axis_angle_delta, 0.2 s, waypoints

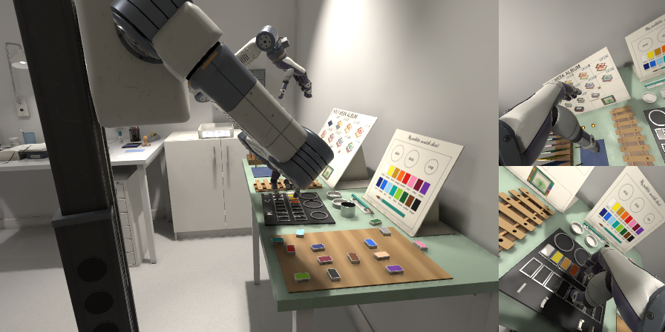R 434 57 49, 0 0 -100, 97 -26 0, 25, tips 15 19 124, 15 75 126, 6 43 74, -10 40 66, -21 39 59. L 569 258 348, 0 0 -100, -100 0 0, 96, tips 15 12 123, 21 -106 124, 4 -106 125, -13 -107 122, -28 -104 102. Base. Camera 36 -726 398, 32 91 -28, 94 -34 -3

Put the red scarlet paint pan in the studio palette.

right position: -1.2 -2.7 0.4; rotation: -0.01 0.00 1.00 9.0; thumb: 0.0 0.0 0.0; index: 0.0 0.0 0.0; middle: 0.0 0.1 -0.1; ring: 0.0 0.0 0.0; little: 0.1 0.0 0.0
left position: 0.0 0.0 0.0; rotation: 0.89 -0.07 0.45 0.1
base: 0.0 0.0 0.0
